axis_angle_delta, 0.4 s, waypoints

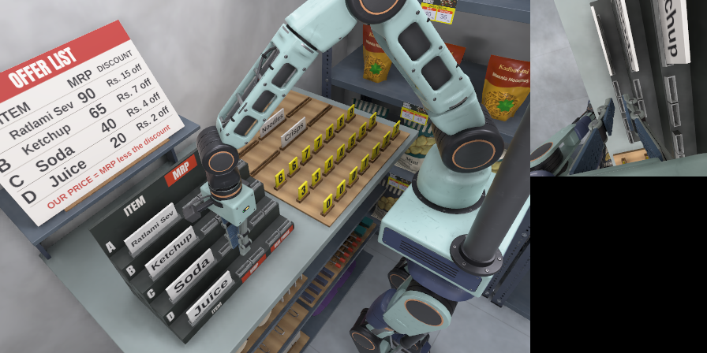R 338 363 136, 0 1 -100, 100 2 0, 20. Base. Camera -94 657 847, 52 -48 -70, -75 -66 -10

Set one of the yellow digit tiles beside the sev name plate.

position: 3.3 -15.1 -0.3; rotation: -0.91 0.41 0.03 0.5
base: 0.0 0.0 0.0
